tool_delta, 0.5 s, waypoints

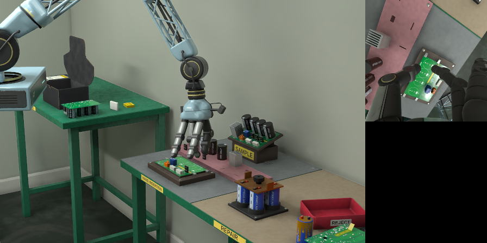R 62 654 1946, 8 99 -15, -53 -8 -84, 25, tips 0 -25 176, 30 117 164, 0 23 178, -30 120 161. Base. Camera 748, 0 27 96, 100 0 0

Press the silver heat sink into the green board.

R528443496519526444520t500490500i500508492m500510500r500505496
